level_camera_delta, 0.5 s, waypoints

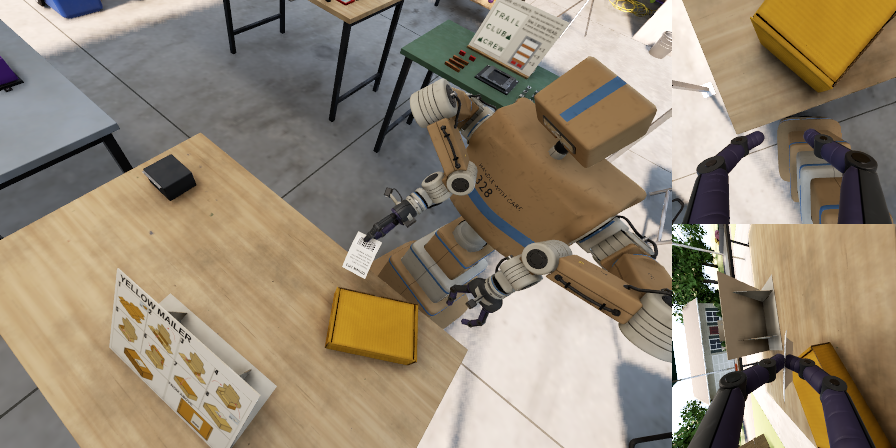R 201 728 419, -73 50 -47, 42 87 27, 0, tips 0 -5 146, 0 6 146. L 477 817 250, -18 98 -11, -54 0 84, 45, tips 0 31 146, 0 -31 147. Base. Camera 952, 12 84 53, 99 -15 0

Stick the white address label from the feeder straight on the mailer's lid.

R499500502t500513493i500485493 L499500502500500500499t500500500i500500499 B509565472
